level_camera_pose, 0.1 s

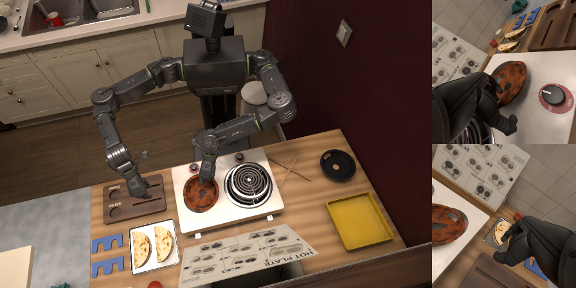R -314 968 353, 18 97 13, 24 9 -97, 14, tips 13 21 104, 13 58 105, 5 37 63, -8 34 56, -18 33 50. L -103 1066 452, 3 100 6, 29 -7 95, 31, tips 13 -6 99, 13 -63 92, 5 -37 62, -8 -34 55, -18 -32 51. Base. Camera 2030, -5 87 50, 100 6 0
R421742338518597513524509403014t500500500i500500500m500500500r500500500l500500500 L474766363503600506529493595031t500500500i500500500m500500500r500500500l500500500 B500500500

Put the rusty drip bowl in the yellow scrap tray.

R421742338518597513524509403013l501500499 L474768363503600506529493595025t500492492i500502500m500500501r500500501
